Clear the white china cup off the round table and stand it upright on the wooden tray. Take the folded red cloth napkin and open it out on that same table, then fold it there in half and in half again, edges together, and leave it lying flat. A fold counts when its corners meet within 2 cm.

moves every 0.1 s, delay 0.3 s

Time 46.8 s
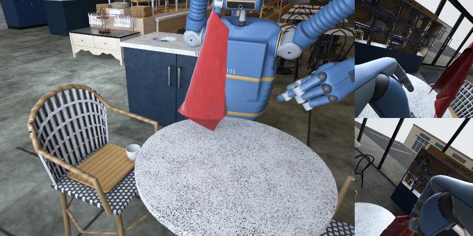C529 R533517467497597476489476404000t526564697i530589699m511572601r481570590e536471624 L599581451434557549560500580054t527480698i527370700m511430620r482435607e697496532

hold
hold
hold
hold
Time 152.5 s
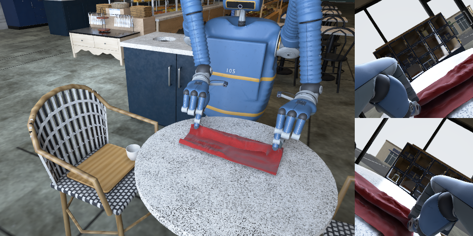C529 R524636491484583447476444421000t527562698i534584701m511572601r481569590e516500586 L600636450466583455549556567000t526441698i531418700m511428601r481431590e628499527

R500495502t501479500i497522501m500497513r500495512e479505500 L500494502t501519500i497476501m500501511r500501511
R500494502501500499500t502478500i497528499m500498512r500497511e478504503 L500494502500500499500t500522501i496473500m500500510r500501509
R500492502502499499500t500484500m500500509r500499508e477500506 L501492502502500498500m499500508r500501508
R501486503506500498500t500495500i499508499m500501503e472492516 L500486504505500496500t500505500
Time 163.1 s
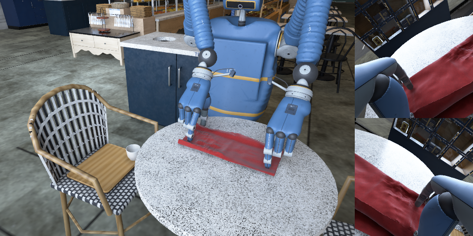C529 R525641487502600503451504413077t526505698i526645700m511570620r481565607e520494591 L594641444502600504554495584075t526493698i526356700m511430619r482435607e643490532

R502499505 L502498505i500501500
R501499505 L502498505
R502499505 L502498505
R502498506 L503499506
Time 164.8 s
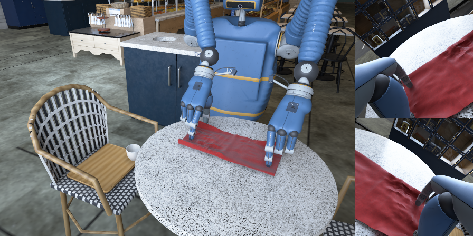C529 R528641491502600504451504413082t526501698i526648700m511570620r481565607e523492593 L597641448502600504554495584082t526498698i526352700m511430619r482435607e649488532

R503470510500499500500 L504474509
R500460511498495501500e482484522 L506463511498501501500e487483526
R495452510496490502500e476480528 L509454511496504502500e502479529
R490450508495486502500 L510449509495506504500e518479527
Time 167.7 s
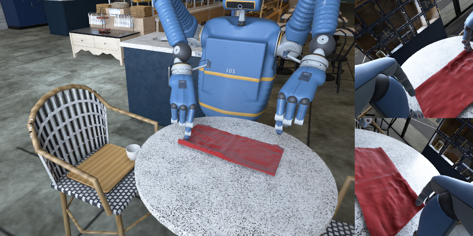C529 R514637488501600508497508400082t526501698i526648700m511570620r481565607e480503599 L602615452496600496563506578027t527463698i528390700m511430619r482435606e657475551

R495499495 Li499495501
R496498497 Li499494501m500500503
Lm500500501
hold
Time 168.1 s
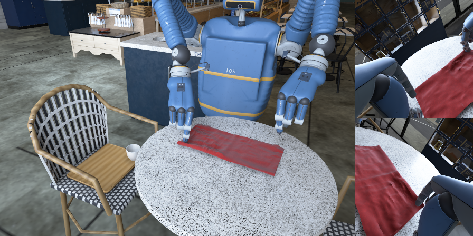C529 R512639486500600508497508400082t526501698i526648700m511570620r481565607e480504598 L602615451496600496563506578020t527457697i528393699m511430618r482435605e656475551

Lt500501500
hold
hold
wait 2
L499497501
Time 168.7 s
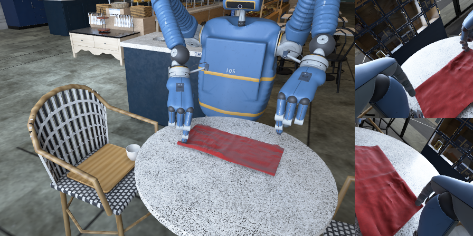C529 R511639485500600508497508400082t526501698i526648700m511570620r481565607e480505597 L602615451496600496563506578025t526461698i528390700m511430620r482435607e656475551

hold
hold
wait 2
R499500500
R497501498
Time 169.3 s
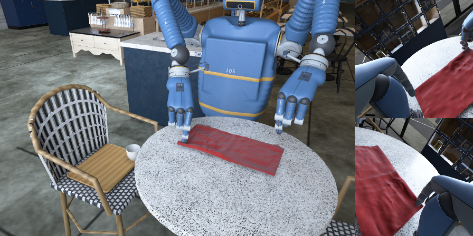C529 R511639485500600508497508400082t526501698i526648700m511570620r481565607e480505597 L601614451496600496563506578025t526461698i528390700m511430620r482435607e656475551

R496501496
R495500495
R495499495
R495498496
hold
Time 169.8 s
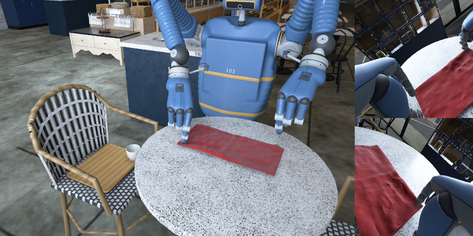C529 R511639485500600508497508400082t526501698i526648700m511570620r481565607e479506597 L602614451496600496563506578025t526461698i528390700m511430620r482435607e656475551

hold
hold
R500499501
hold
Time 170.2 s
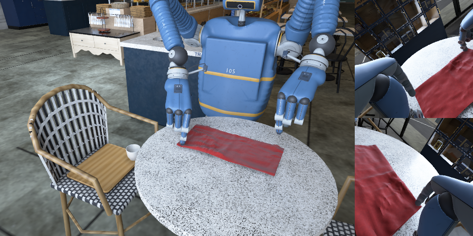C529 R509639483501600508497508400082t526501698i526648700m511570620r481565607e478508596 L601614451496600496563506578025t526461698i528390700m511430620r482435607e656475552

hold
R500492502
R501486503
R507483509
R514485516e502492506
R519493521
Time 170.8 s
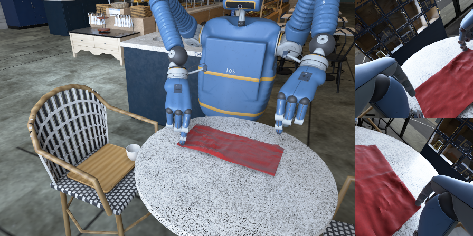C529 R509639483500600508497508400082t526501698i526648700m511570620r481565607e478508596 L601614451496600496563506578025t526461698i528390700m511430620r482435607e656475551

R519500522
R513508516
R507513510
R503512504
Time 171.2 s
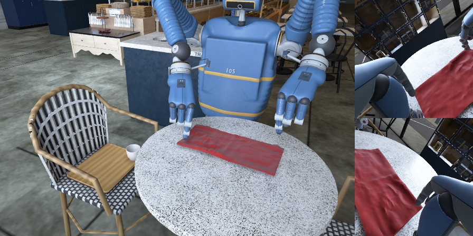C529 R514635487500600507497507400082t526501698i526648700m511570620r481565607e480503599 L602614451496600496563506578025t526461698i528390700m511430620r482435607e656475552

R500509501
R498504498
R497501497
R496499496
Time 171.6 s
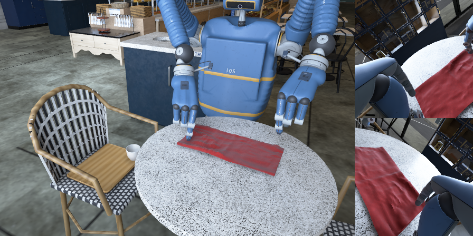C529 R516639490500600508497508400082t526501698i526648700m511570620r481565607e485501599 L602614451496600496563506578025t526461698i528390700m511430620r482435607e656475551

R496499496
hold
hold
hold
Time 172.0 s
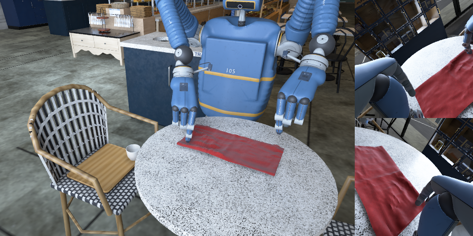C529 R515640488500600508497508400082t526501698i526648700m511570620r481565607e484502597 L602614451496600496563506578025t526461698i528390700m511430620r482435607e656475551

hold
R500499501
R500500501
R499500500
R497500498
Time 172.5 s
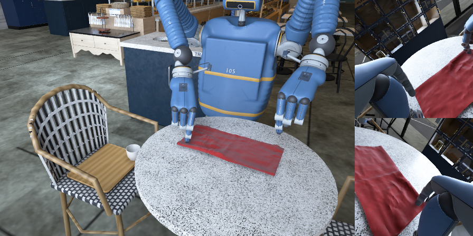C529 R515640488500600508497508400082t526501698i526648700m511570620r481565607e483503597 L602614451496600496563506578025t526461698i528390700m511430620r482435607e656475552

R497499497
R496499496
hold
hold
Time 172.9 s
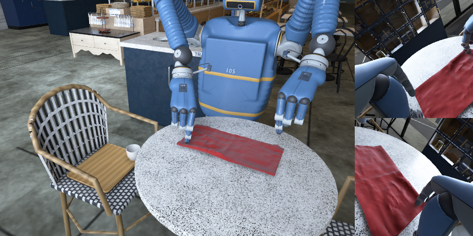C529 R514640487500600508497508400082t526501698i526648700m511570620r481565607e483503597 L602614451496600496563506578025t526461698i528390700m511430620r482435607e656475551

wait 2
R498498498
R496498495
R493498492
R492499490
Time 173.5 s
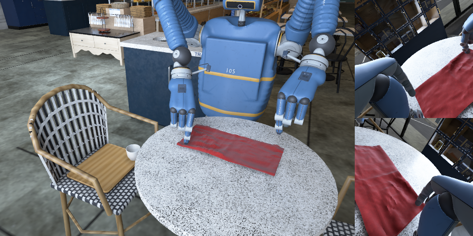C529 R513640486500600508497508400082t526501698i526648700m511570620r481565607e482504596 L602614451496600496563506578025t526461698i528390700m511430620r482435607e656475551

R492499490
R493498489e487519492
R492496490e488518493
R493493491
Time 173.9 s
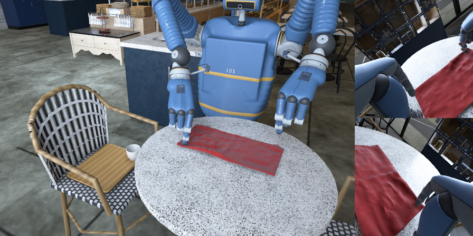C529 R512640484500600508497508400082t526501698i526648700m511570620r481565607e481506596 L602614451496600496563506578025t526461698i528390700m511430620r482435607e656475551

R494482492
R499472495499499500500
R510461501497495500500
R524454507496491500500e492491514
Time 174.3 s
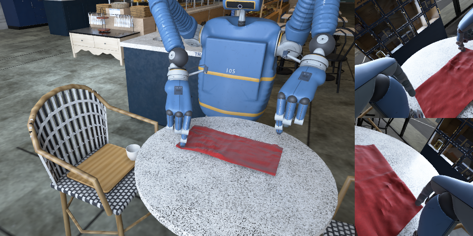C529 R509640480500600508497508400082t526501698i526648700m511570620r481565607e477510595 L601614451496600496563506578025t526461698i528390700m511430620r482435607e656475551

R535454513495488500500
R539457515495487500500
R534466514496488499500
R526475511497491499500
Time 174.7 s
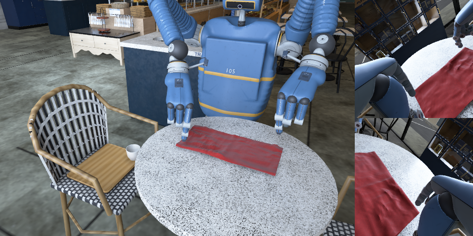C529 R511630479500600506501506400082t526501698i526648700m511570620r481565607e476507598 L601614451496600496563506578025t526461698i528390700m511430620r482435607e656475552

R515485507
R508493504
R503497502500499499500
hold
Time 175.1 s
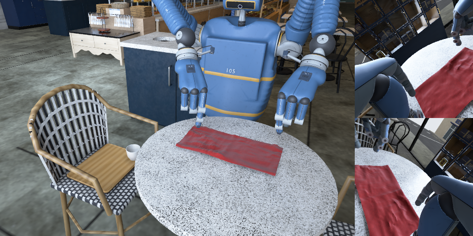C529 R522618482499600500514500401082t526501698i526648700m511570620r481565607e476502604 L602614451496600496563506578025t526461698i528390700m511430620r482435607e656475551

hold
R502499502500498500500t500503500i500495500 L497499500500502500500
R505499502500495500500t500511500i500487500 L493499497500506500500
R510500503499492501500i500487500 L487500492500511499500
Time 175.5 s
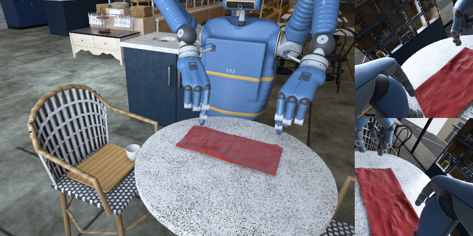C529 R525617483500600500516500401082t526501698i526648700m511570620r481565607e475502605 L601614451496600496563506578025t526461698i528390700m511430620r482435607e656475551

R514500503499489501500t500510500i500487500 L482501488500516499500
R518501504499487501500t500510500i500488500 L478502485500520499500
R520501505499485501500t500509500i500488500 L476502484500522499500e484524466
R523501505499484501500t500509500i500488500 L475502483500524499500e486526464
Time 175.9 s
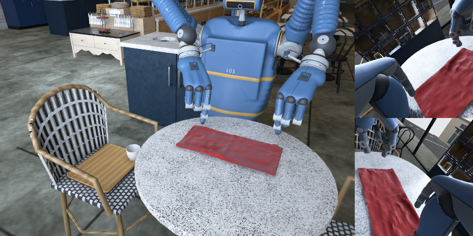C529 R526617483500600500520500402067t526510698i526636700m511570620r481565607e474503604 L600614450496600496567505574025t526461698i528390700m511430620r482435607e654476550

R523501506499483501500t500509500i500488500 L474502483500524500500
R524501505499482501500t500510500i500490500e482534486 L474502483499524500500
R525501506499481501500t500510500i500495500 L474502484499524500500
R525502505499481501500t500511500i500497500 L474502486499524500500
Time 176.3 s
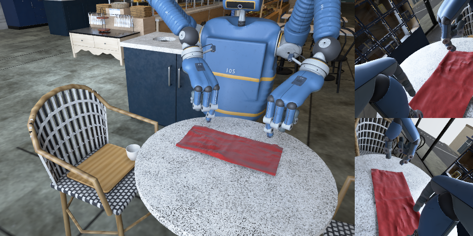C529 R532618484498600499535499406049t526521698i527621700m511570619r481565607e471507603 L592616445497600498582504557025t526461698i528390700m511430620r482435607e648481542

R524502504499482500500t501502499i501495499r500500499 L474503487500524500500
R524504503499482500500t501508498i502488498m500500496r500500496 L474504490500523500500
R525505501499482500500t500503500i500499500m500500501r500500499 L473505493500523500500
R526508500499482501500t500509499i500497499m500500498r500500498 L469507496500523500500e483541467
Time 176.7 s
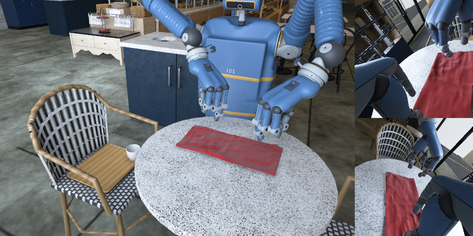C529 R540618485496600497553499415032t526534698i527613700m511570619r481565607e467515599 L584617439498600499595503532025t526461698i528390700m511430620r482435607e643490532

R528509498499482501500t500499501i499505501m500500502r500500502 L465508500500524500500e480543469
R529512496499482501500t500499501r500500502 L461511505499524500500e477544471
R529514493498482500500m500500502 L459513510499524500500
R527516492498483500500 L457515515499524500500
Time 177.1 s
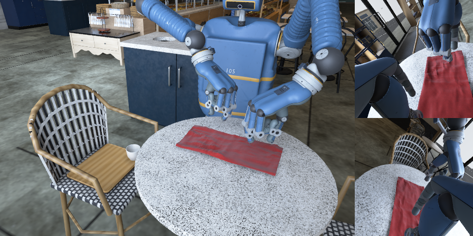C529 R547620485495600495569499428023t527540697i528607699m511570618r482565604e465523594 L576619436498600500600502506025t526461698i528390700m511430620r482435607e638500523

R524517492498484500500 L457516518500523500500
R519518492498487500500 L461516519500522500500
R516519493499491500500e510535480 L466518519500520500500
R512519493499495499500 L473521517500514500500
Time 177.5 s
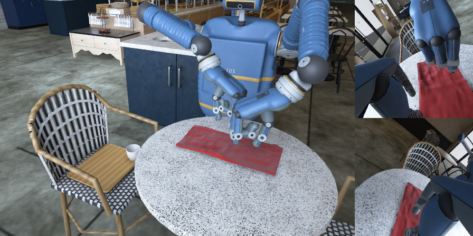C529 R556625482495600493582500443025t527539698i528610700m511570619r481565606e468533587 L563623438499600500598501479025t526461698i528390700m511430620r482435607e631511516

R510519494 L479524515500508501500
R506519495 L486524512e491525491
R504516496499500500500 L491522509e496521491
R502512499 L496515507
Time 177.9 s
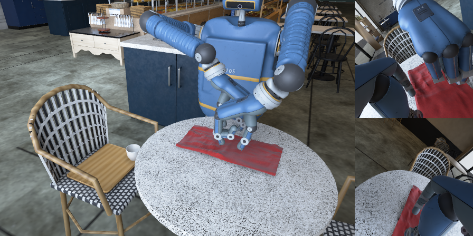C529 R562631479495600491589500453025t527539698i528610700m511570620r481565606e471542581 L552629444500600500590500457025t526461698i528390700m511430620r482435607e621521514

R501505500
hold
hold
hold
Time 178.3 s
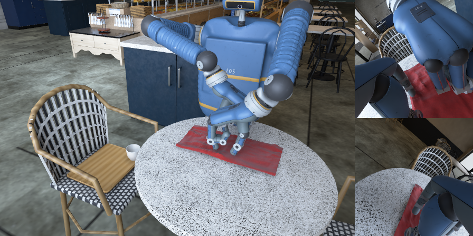C529 R564637478496600491589500454025t527539698i528610700m511570620r481565606e473546578 L548637447499600500589501454025t526461698i528390700m511430620r482435607e619525513

hold
R500502501 L499502501
R500505501 L499505501
R500509501 L500508502
R500510501 L500509502
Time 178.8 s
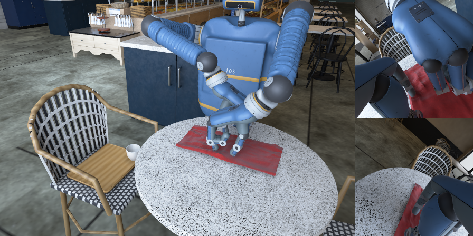C529 R564638477496599491589500454025t527539698i528610700m511570620r481565606e472546578 L548637447499600500589501455025t526461698i528390700m511430620r482435607e620525512

R500510502 L500509502
R500508502 L500509502
R500505502
hold
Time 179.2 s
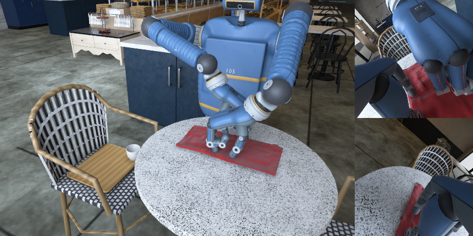C529 R564640477495599491589500454025t527539698i528610700m511570620r481565606e473547578 L548640447499600500589501455025t526461698i528390700m511430620r482435607e619526512

hold
Rt500506499i500497500 Lt500497500i500503500
Ri500496500 Lt500496500i500504500
Rt500507500
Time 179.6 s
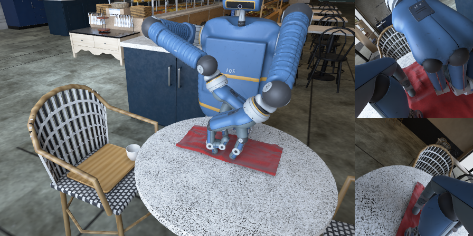C529 R564641477495599490589500454025t526539698i528610700m511570620r481565606e473548578 L548642447499600500589501455025t526461698i528390700m511430620r482435607e619527511

Ri500496500 L500503502t500496500i500505500
Rt500504500i500495500 L500503502t500496500i500505500
Rt500505500i500495500 Lt500496500i501505500
Rt501506500i501494500 Lt500496500i501506500
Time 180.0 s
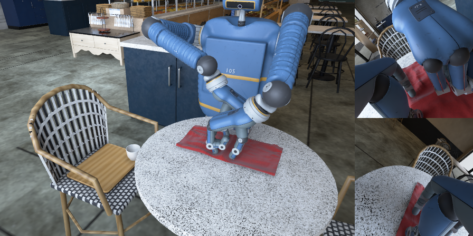C529 R564641477496599490589499454020t526543698i528608700m511570619r481565606e473548578 L548642447499600500589501455022t526459698i528392700m511430620r482435607e619527511

Rt501506500i501493500 Lt500496500i501507500
Rt501507499i501493499 Lt500496500i501507500
R499506502t500507499i501492499 Lt500496500i501508499
Rt500507499i501492499 Lt500496500i501509499
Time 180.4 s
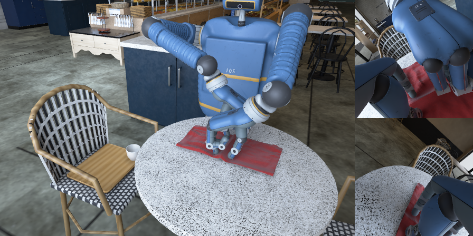C529 R564641477496599490589499454017t526545699i528605701m511570620r481565606e473548578 L548641447499600500589501455017t526456698i528395701m511430620r482435607e619527511

Lt500496500i501508499
Rt501505500i501494500 Lt500496500i500506500
Lt500496500i501506500
Rt500505500i501494500 Lt500495500i501506500
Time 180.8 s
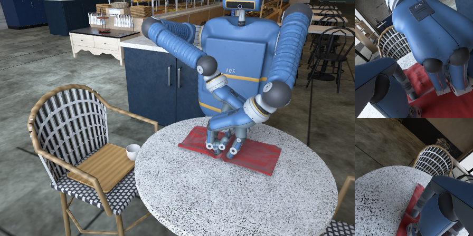C529 R564641477496599490589499454007t526552698i529599700m511570620r481565606e473548578 L548641447498600500589501455008t526451698i529403700m511430620r482435607e619528511

Rt500505500i501492500 Lt500495500i501507500
Rt500505500i501492499 Lt500495500i501508499
Rt500505500i502490499 Lt500495500i501509499
Rt500505500i502489499 Lt499495500i501509499
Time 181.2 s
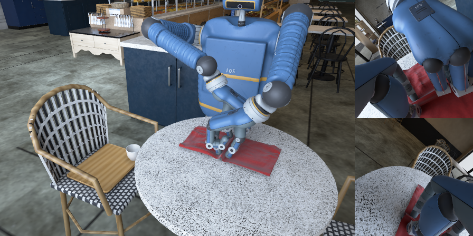C529 R565641477497599490589498454000t527557698i529597701m511570620r481565606e473549578 L547641447498600500589502455001t527446698i530407701m511430620r482435607e619528511

Rt500505499i502488498 Lt500495500i502508498
Rt500505500i502487497 Lt500499500i501503499
Rt500506499 Lt501492498i502511497m500500498r500500498
Rt501505498i502486496 Lt501484494i503520493m500501495r500500495
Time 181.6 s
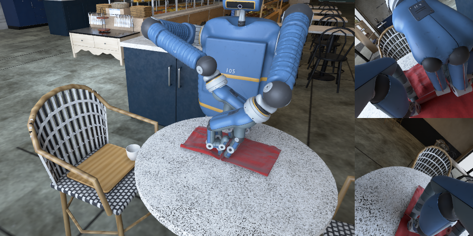C529 R565641477497599489589498454000t527562698i529593703m511570620r481565606e472549578 L548641447498600500589502455000t527440698i530414701m511430620r482435607e619528511

Rt501514495i503479494m500500496r500501496 Lt502476491i504527489m500501495
Rt503523492i505471490m500499495r500500495 Li504527489m500500495r500500495
Rt503525491i506469489m500499495r500500495 Li505527490m500500495r500500495
Rm500500495r500500495 Lm500500495r500499495
